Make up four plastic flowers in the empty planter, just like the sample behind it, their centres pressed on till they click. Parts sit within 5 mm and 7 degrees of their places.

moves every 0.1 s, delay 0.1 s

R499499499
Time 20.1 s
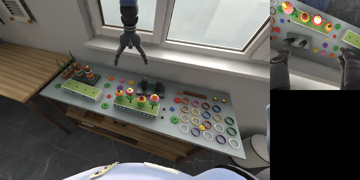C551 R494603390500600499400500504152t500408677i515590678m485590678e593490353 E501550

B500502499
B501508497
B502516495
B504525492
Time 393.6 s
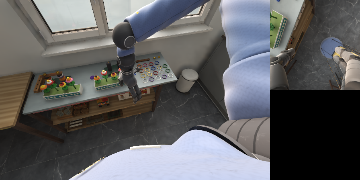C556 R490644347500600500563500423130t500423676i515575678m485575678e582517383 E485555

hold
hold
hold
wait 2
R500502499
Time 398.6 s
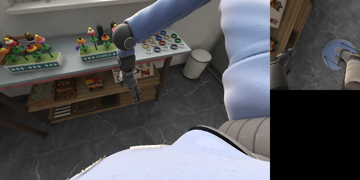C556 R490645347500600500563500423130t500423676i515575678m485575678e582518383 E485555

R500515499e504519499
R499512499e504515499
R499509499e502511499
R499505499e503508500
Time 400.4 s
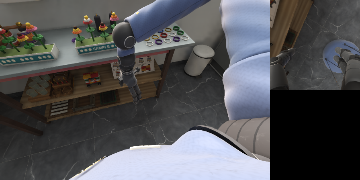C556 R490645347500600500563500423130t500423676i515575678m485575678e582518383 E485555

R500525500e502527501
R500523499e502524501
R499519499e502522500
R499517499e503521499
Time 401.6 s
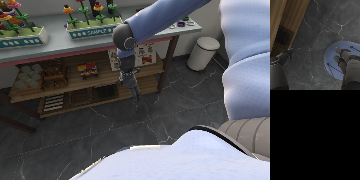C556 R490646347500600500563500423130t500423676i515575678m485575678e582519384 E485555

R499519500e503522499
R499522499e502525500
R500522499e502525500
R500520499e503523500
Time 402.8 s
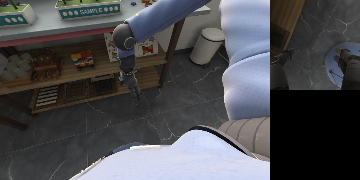C556 R490646347500600500563500423130t500423676i515575678m485575678e582519384 E485555

R500521500e502524500
R500520500e503523500
R500520499e502523500
R500519499e502522500
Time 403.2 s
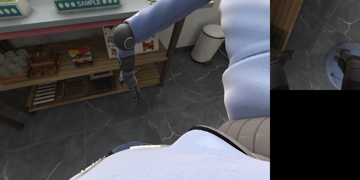C556 R490646347500600500563500423130t500423676i515575678m485575678e582519384 E485555

R500517499e502521500
R499516500e502519500
R499518499e502520500
R500519499e502522500
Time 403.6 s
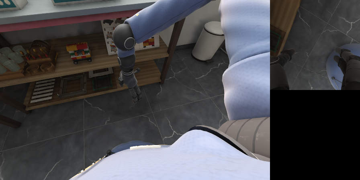C556 R490646347500600500563500423130t500423676i515575678m485575678e582519384 E485555

R500518499e502522500
R500518500e502521500
R500518500e502520500
R500517500e502520500
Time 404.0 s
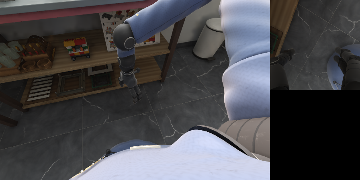C556 R490646347500600500563500423130t500423676i515575678m485575678e582519384 E485555

R499517499e502520500
R499517499e502520499
R500517499e503521499
R500514500e503518499
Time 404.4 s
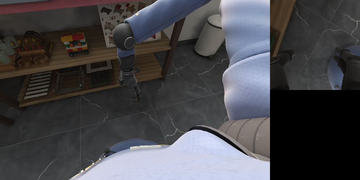C556 R490645347500600500563500423130t500423676i515575678m485575678e583518384 E485555

R500511500e503514499
R500507500e503511500
R500505499e501507500
Re500502500
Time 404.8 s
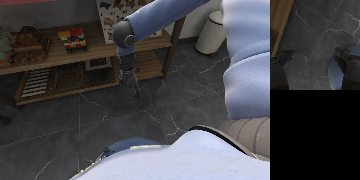C556 R490644347500600500563500423130t500423676i515575678m485575678e583517383 E485555

hold
hold
hold
R500499500
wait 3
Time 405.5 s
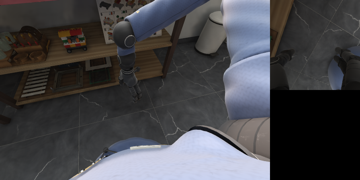C556 R490644347500600500563500423130t500423676i515575678m485575678e583517383 E485555

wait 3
R500500500
hold
R500499500
hold
R500499500
R503501501500503503500
R506502502500506507500
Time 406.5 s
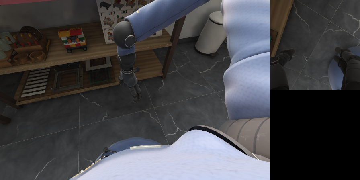C556 R490644348500600500563500422130t500423676i515575678m485575678e585517383 E485555

R510504504499508511500
R512505506499510514500
R514506506499512515500
R515506506499512516500
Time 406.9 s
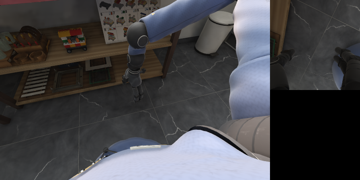C556 R494646349483599500552509415130t500423676i515575678m485575678e610527376 E485555

R514507506499512516500
R514507506499512516500
R514508506499512516500
R514508506500512516500
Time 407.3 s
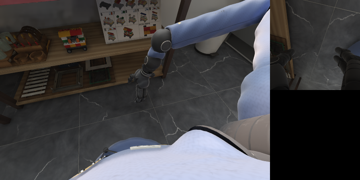C556 R499650352462593504533517407130t500423676i515575678m485575678e638541361 E485555

R514509505500512516500
R514509505499512517500e557529444
R513509505499512517500e551524445
R513510505499512517500
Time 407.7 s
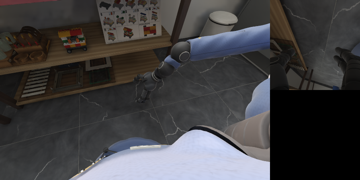C556 R504653354446584511514521403130t500423676i515575678m485575678e655551346 E485555

R514513505499512517500
R514513506500512517500
R515517506500512517500
R517520506499512516500
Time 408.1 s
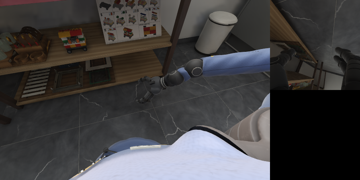C556 R510659357430568522490521403130t500423676i515575678m485575678e672561322 E485555

R517522506499512516500
R516523506500511516500
R514522504500510514500
R511519504500508512500
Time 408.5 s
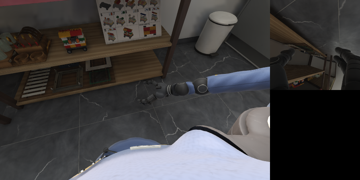C556 R516668360422552533470515406130t500423676i515575678m485575678e676567313 E485555

R510519503500508510500
R509518503500508510500
R509517503500508510500e492519507
R509517503500508510500e492519508
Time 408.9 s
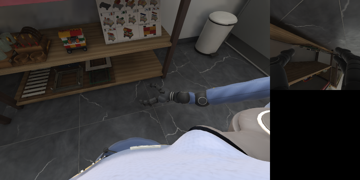C556 R521676362419541542458509410130t500423676i515575678m485575678e675573314 E485555

R509517503500507510500e491521508
R510517503500507509500
R508515503500507508500
R506511502500506507500
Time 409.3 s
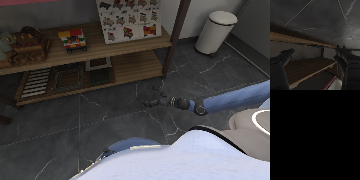C556 R525683363419530550448502415130t500423676i515575678m485575678e672581317 E485555

R503506501
hold
hold
hold
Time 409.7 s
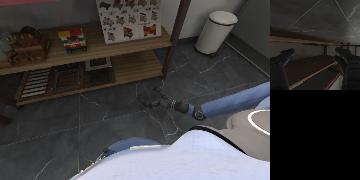C556 R526685364420526553445500417130t500423676i515575678m485575678e671583317 E485555

hold
hold
hold
R500498500
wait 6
E493498
E473493
E443484
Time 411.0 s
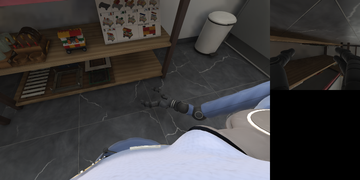C555 R524685364419526552446500416130t500423676i515575678m485575678e670583319 E484555

E410474
E380466
E358460
E347457
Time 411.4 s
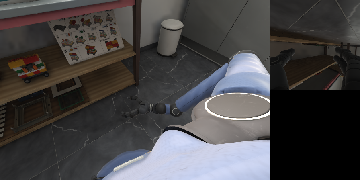C550 R474687363405526519480500402130t500423676i515575678m485575678e626585375 E463549

E348457
E361461
E384467
E416476
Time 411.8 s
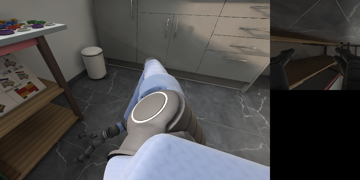C539 R395691316415526455546500411130t500423676i515575678m485575678e505590420 E424538

hold
hold
hold
hold
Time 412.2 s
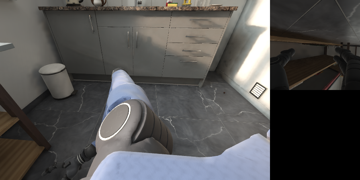C536 R382692297423526442560500420130t500423676i515575678m485575678e474591419 E414535

hold
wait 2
R500493499502500497500t500508500i500494500m500494500
R500486498505500494500t500514500i500488500m500488500
R500478497508500490500i500488500m500488500
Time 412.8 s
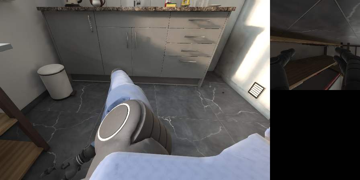C536 R382691297424529442560500420122t500427677i515572678m485572678e475587420 E414535

R500473495510500487500t500507500i500495500m500495500
R501471495511500486500t500501500
R501470495512500485500t500501501i500493500m500493500
R501470495512499485500t500497500i500497500m500497500
